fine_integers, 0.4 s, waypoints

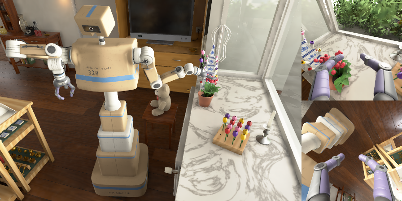R 245 -205 434, -15 -5 -99, 62 -78 -5, 36, tips 0 -27 146, 0 26 147. L -183 789 352, -29 86 -41, 95 31 -4, 42, tips 0 30 146, 0 -29 147. Base. Camera 1269 385 1110, -82 -5 -56, -5 100 -2
24472,-20508,43446,29543,10334,-2452,3599,0,-2654,14639,0,2606,14662,-18327,78904,35186,-12430,-16645,-7606,4192,0,2962,14559,0,-2890,14653,0,0,0

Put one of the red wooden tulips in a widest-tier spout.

24501,-20501,43439,29543,10333,-2458,3580,0,-2704,14634,0,2596,14666,-3743,81032,30664,-14290,-17162,-7683,4194,0,3021,14560,0,-2927,14647,-4,-7,-4
